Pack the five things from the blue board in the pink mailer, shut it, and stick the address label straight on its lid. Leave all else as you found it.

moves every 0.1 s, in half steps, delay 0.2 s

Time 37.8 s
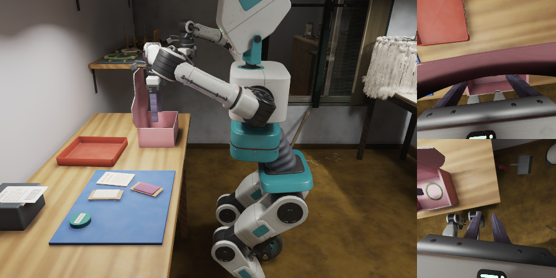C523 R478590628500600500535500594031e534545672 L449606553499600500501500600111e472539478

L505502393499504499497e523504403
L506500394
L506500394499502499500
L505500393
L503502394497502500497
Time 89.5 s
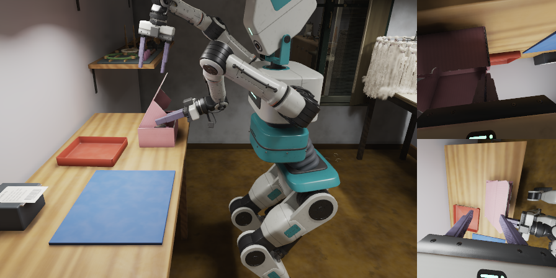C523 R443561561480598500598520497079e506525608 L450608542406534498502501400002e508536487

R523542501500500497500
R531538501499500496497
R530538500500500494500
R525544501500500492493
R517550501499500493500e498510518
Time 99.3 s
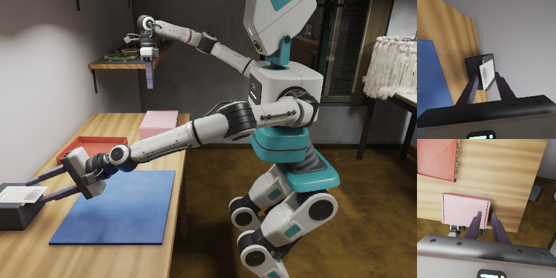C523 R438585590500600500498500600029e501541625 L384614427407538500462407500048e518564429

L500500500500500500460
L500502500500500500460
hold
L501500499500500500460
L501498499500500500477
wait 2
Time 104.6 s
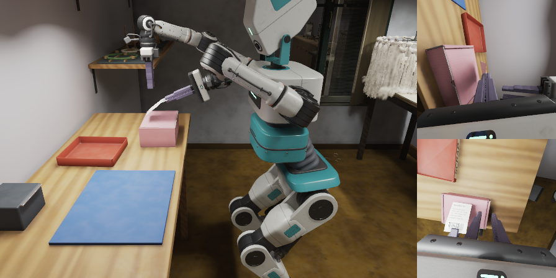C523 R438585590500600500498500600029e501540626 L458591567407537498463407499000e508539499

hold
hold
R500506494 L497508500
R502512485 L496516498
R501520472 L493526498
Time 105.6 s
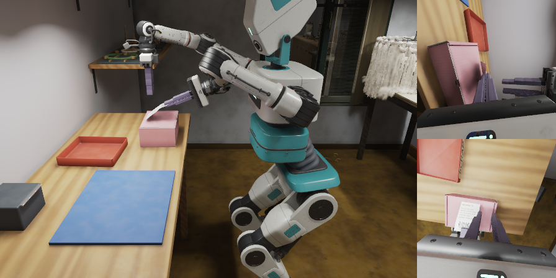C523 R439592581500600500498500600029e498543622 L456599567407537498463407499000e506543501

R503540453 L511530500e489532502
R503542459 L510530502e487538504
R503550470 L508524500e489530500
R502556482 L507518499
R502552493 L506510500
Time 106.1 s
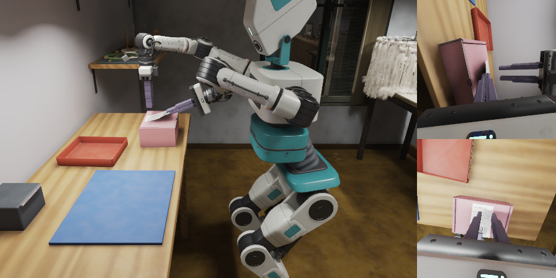C523 R440603568500600500498500600029e495548617 L459608567407538498463407499000e503552502

R501542499
R500528500 L500502500
R500514500
R500512500
hold
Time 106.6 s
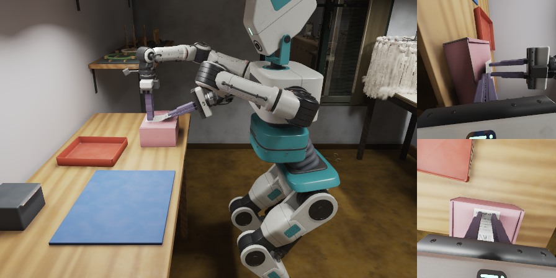C523 R440613567500600500498500600029e494551619 L460609567407537498463407499000e503553503

hold
L500500500500500500513
hold
hold
hold
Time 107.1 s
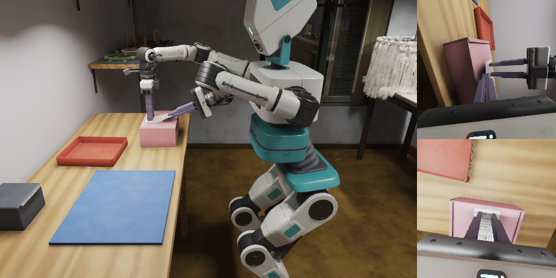C523 R440613567499600500499500600029e494551619 L460610567407537498463407499000e503553503

hold
hold
hold
L506498500
L511496500501500499506e497508497
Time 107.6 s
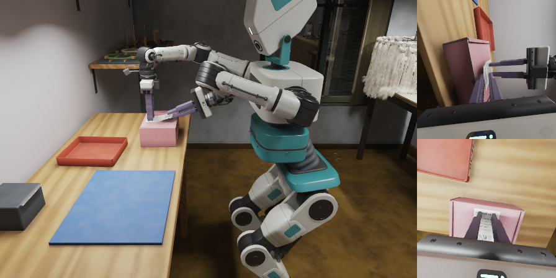C523 R440613567499600500499500600029e494551619 L460609567407537498463407499013e503553503

R500508500 L524492497e497508497
R501504501 L536488489499500499513
R513496502 L539482472499500499500e502476485
R525488501 L539480451500500494514e508452471
R535488500 L530472429500500492500e515426445
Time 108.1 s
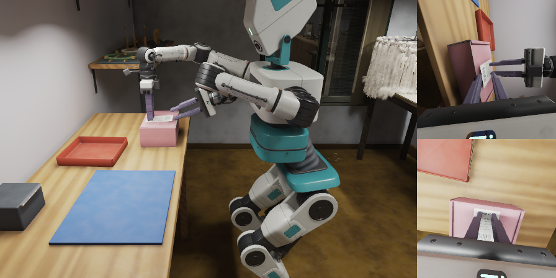C523 R440613567500600500499500600029e494551620 L466607565408538499462407499032e503551501

R541496500 L521468413499500490504e522420423
R530510500 L515468410499500490500e519440412
R516516499 L514472417500498492500e514464411
R507514499 L508480438500498494500
R504506502 L504488463499498496500
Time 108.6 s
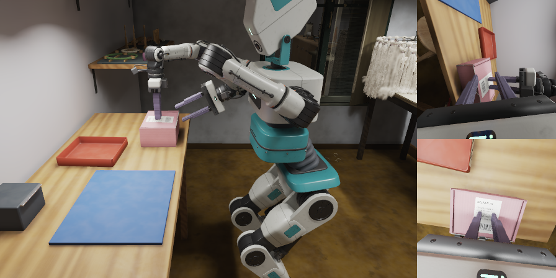C523 R449613567500600500498500600029e497550625 L473599544411545500455411500050e508535480

R507500502 L502496485
R515492502
R528486501
R538486500
R535500500e511488517
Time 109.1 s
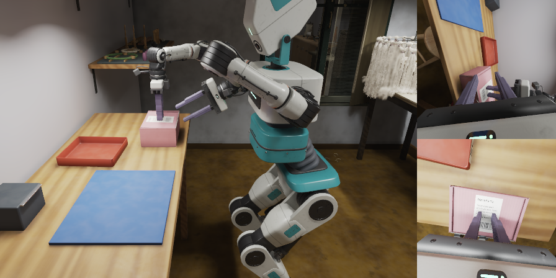C523 R452612567500600500498500600029e498549627 L474597537412547499453412499050e509534475

R528514501
R517518501
R504514499
R500500500
R499488501500500500509
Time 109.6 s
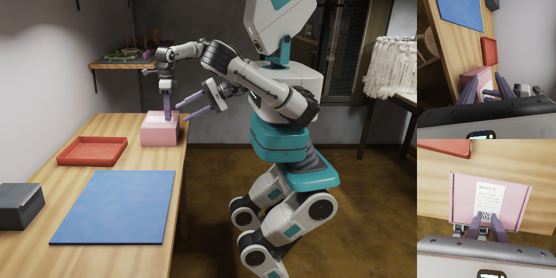C523 R459614567500600500498500600029e499548631 L474597537412547498453412499050e508534475

R498466510
R499448523500500500518
R498436542
R493430558500500500503
R494432565
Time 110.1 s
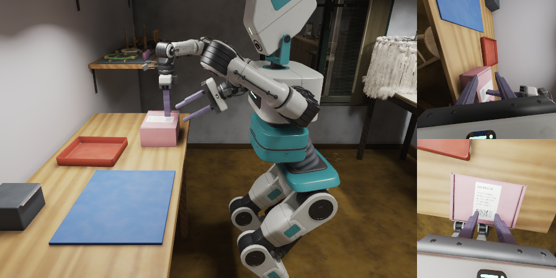C523 R459605571500600500498500600047e502545634 L474597537412547498453412499050e508534475

R494438562
R495452548
R496470531
R498486515
hold
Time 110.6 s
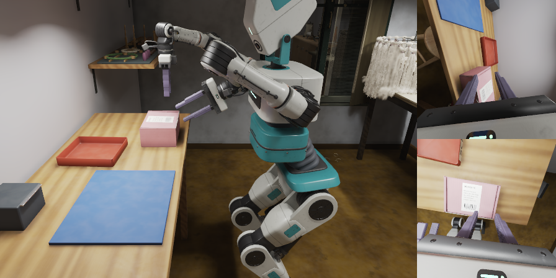C523 R457589586500600499498501600050e507542640 L474597537412547498453412499050e508534475

hold
hold
hold
hold
hold
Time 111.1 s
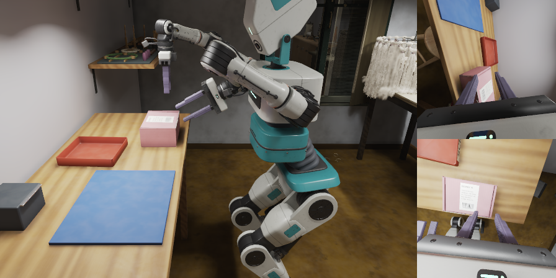C523 R457588587500600500499500600050e507542640 L474597537412547498453412499050e508534475

hold
hold
hold
hold
hold
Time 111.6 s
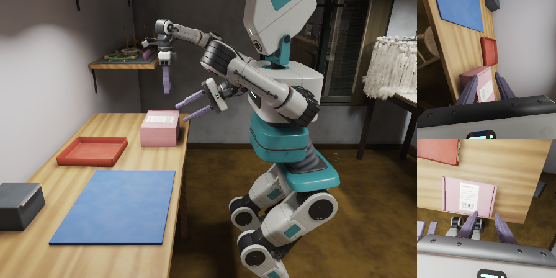C523 R457588587500600500498500600050e507542640 L474597537412547498453412499050e508534475

done
